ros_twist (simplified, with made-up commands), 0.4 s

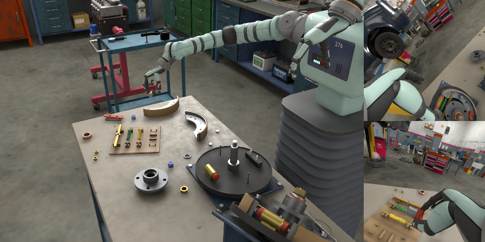R 584 -447 194, 23 43 -87, 88 -47 1, 10, tips 15 24 104, 15 56 105, 5 38 53. L 444 278 528, 0 1 -100, -100 0 0, 81, tips 13 10 103, 18 -89 104, 3 -90 105. Base. Camera 983 794 814, -34 -79 -51, -91 41 -3

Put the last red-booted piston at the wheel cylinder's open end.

right_twist: {linear: {x: -0.022, y: 0.186, z: -0.038}, angular: {x: 0.01, y: 0.01, z: 0.23}}
right_gripper: {position: 0.000}
right_thumb: {thumb_x: 0.000, thumb_y: 0.000, thumb_z: 0.000}
right_index: {index_x: 0.000, index_y: 0.000, index_z: 0.000}
right_middle: {middle_x: 0.000, middle_y: 0.000, middle_z: 0.000}
left_twist: {linear: {x: 0.000, y: 0.000, z: 0.000}, angular: {x: 0.00, y: 0.00, z: 0.00}}
left_gripper: {position: 0.081}
left_thumb: {thumb_x: 0.000, thumb_y: 0.000, thumb_z: 0.000}
left_index: {index_x: 0.000, index_y: 0.000, index_z: 0.000}
left_middle: {middle_x: 0.000, middle_y: 0.000, middle_z: 0.000}
cmd_vel: {linear: {x: 0.000, y: 0.000}, angular: {z: 0.000}}
